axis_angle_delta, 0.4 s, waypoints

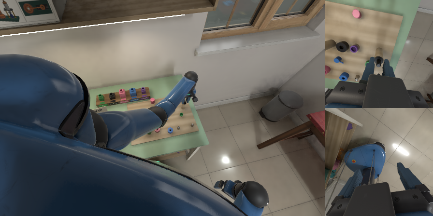R 230 -235 131, 0 0 -100, -8 -100 0, 94. L 619 162 102, -1 0 -100, 67 -75 -1, 24. Base. Head 30 59. Camera 89 34 891, 44 26 -86, 50 -87 0

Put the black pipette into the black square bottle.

right position: 0.0 0.0 0.0
left position: 0.0 -0.1 -0.5; rotation: -0.07 -1.00 -0.04 0.1
base: 0.0 0.0 0.0
